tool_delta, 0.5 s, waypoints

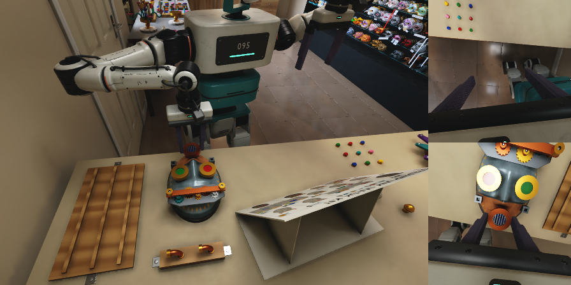R -58 500 479, 0 100 0, -97 0 -23, 59. L 378 296 726, 0 100 0, -93 0 -38, 128. Base. Camera 610, 3 70 71, 100 -4 0

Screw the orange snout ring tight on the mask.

R499499500500500618494 L500500500 B500500500
